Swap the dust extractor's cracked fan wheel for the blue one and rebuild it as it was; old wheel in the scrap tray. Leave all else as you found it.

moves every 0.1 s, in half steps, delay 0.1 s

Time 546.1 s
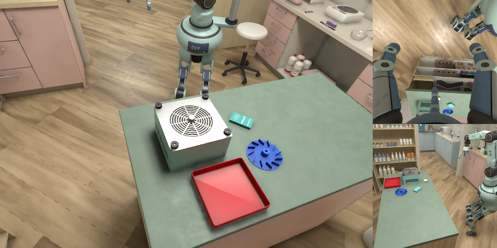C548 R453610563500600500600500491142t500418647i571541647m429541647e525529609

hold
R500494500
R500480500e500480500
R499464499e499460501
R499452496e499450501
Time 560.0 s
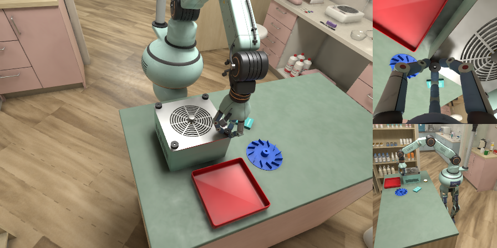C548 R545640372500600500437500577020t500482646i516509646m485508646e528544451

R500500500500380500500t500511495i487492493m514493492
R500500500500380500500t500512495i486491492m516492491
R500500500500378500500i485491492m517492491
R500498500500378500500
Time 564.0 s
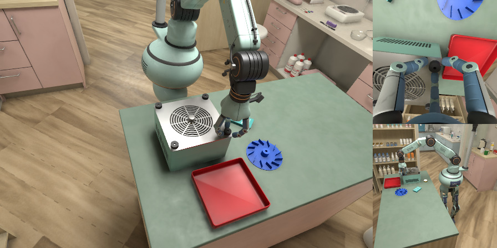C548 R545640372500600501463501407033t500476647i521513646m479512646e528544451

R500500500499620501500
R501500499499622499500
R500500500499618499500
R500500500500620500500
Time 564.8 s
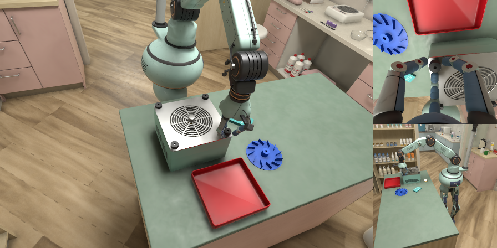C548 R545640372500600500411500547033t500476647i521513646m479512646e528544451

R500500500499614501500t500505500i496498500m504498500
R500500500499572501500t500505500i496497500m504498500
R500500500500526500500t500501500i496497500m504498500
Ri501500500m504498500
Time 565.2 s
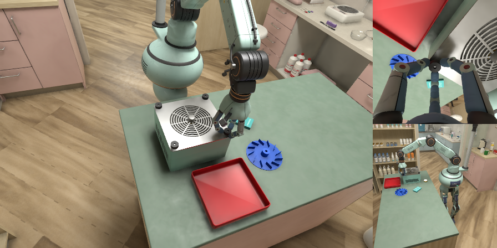C548 R545640372500600500458500591023t500480647i517510647m483510647e528544451

Ri501500500m502499500
R500500500500492500500t500508497i493496497m506497497
R500500500500450500500t500512495i488493494m510494494
R500500500500404500500t500509496i491495496m507496496
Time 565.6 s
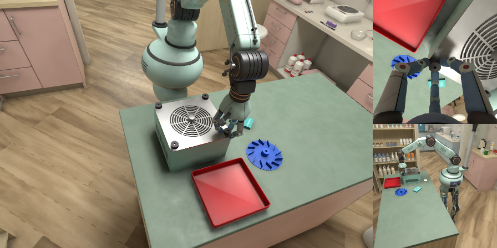C548 R545640372500600500452500588021t500481647i517510647m485508647e528544451

R499500501500386500500t500509497i491494496m509496496
R499498501500382500500t500510496i491492495m511495495
R500498500500378500500t500511495i489491494m513495493
R500500500500380500500t500512495i487490493m514494493
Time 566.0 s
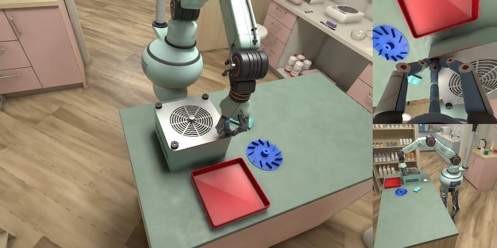C548 R545640372500600500403500523020t500482647i516510646m485508646e528544451

R500500500500378500500t500513494i486489492m516493492
R500498500500380500500t500514493i485489491m516492491
R500498500500382500500
R500500500500378500500t500513494
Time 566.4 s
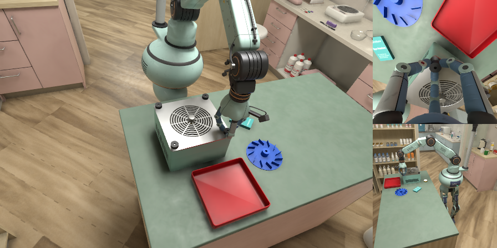C548 R545640372500600500429500430019t500483646i515510646m485508646e528544451

R500498500501378501500
R501498499501378501500
R501500499500380500500i486487491m517493491
R500498500500382500500
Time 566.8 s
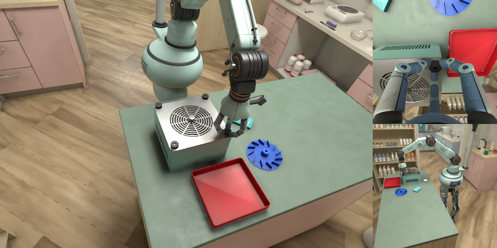C548 R545640372500600500501500400019t500483647i515510646m484507646e528544451

R500498500500382500500
R503498500500380500500
R501498501500378500500
R501498501501378501500
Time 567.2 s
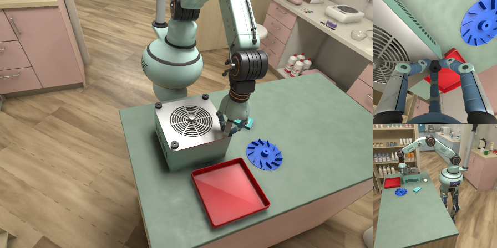C548 R545640372500600500578500438019t500482647i515510646m485508646e528544451

R501498501501382501500
R501500501500380500500m518494491
R501498501500380500500
R501498501500380500500
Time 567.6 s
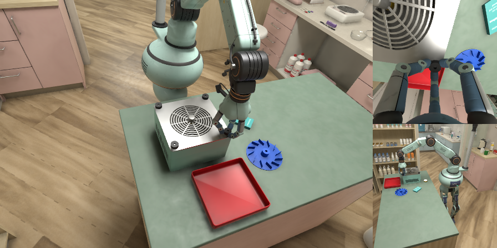C548 R545640372500600500598500522019t500482647i515509646m485508646e528544451

R501500501501378501500
R500498503500378500500t500510495i490491494m513496493
R500498503500378500500t500503498i496497498m505498498
R499500501500398500500t500499500i501501500m499501500
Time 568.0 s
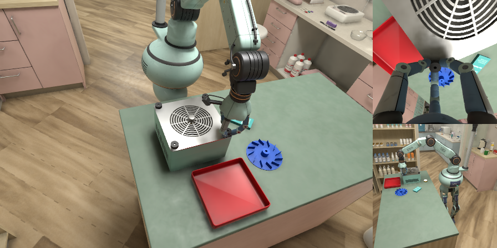C548 R545640372500600500543500590020t500482647i516509646m485508646e528544451

R499500501500480500500t500497500i503502500m497502500
R499500501500568500500t500496500i504502500m496503500
R500500500500610500500t500495500i505503500m495504500
R500500500500618500500i503502500
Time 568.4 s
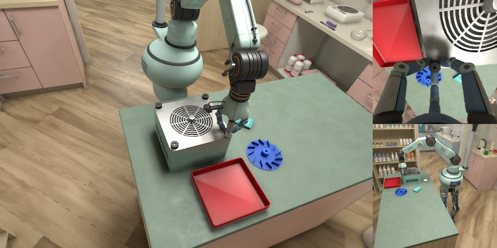C548 R545640372500600500547500588027t500478647i519511646m482510646e528544451

R500500500500622500500m498502500
R500500500500622500500
R500500500500620500500
R500500500500618500500
